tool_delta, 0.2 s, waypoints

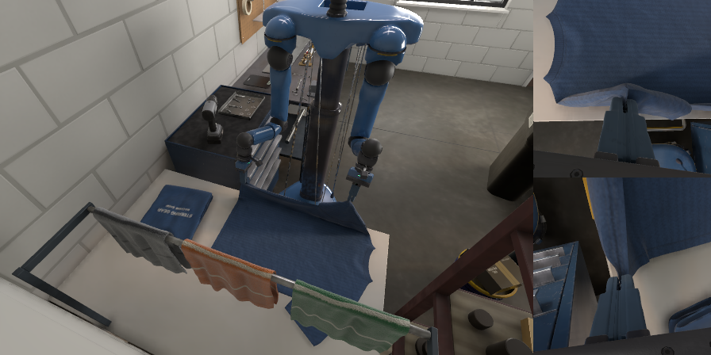R -137 989 894, -9 97 -24, -35 -26 -90, 2. L 342 877 685, -26 86 -43, -86 0 51, 3. Base. Camera 1902, -1 74 68, 100 2 0

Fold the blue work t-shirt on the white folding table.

R500508503504500500501 L505498513500495500499 B500500500
